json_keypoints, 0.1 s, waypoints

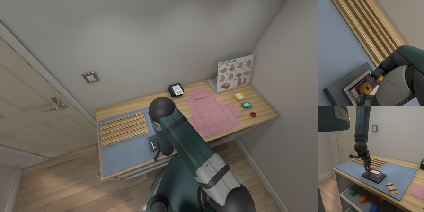R 230 347 72, 3 -1 -100, 44 90 0, 11, tips 14 29 124, 15 66 126, 7 44 68. Base. Head 26 57. Camera 3 204 1024, 48 24 -84, 44 -90 0
{"arm": {"points": [226.9, 348.6, 191.5, 223.4, 333.5, 71.5, 237.0, 361.5, 71.6], "thumb": [14.2, 28.7, 123.7], "index": [15.3, 65.7, 125.5], "middle": [6.7, 43.8, 68.5]}, "base": [0.0, 0.0, 0.000], "head": [0.456, 1.001]}

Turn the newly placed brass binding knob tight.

{"arm": {"points": [195.1, 350.9, 187.1, 226.0, 332.4, 71.5, 229.2, 364.4, 71.7], "thumb": [15.3, 28.6, 124.2], "index": [15.2, 64.0, 125.6], "middle": [5.7, 43.6, 74.0]}, "base": [0.0, 0.0, -0.001], "head": [0.454, 1.000]}
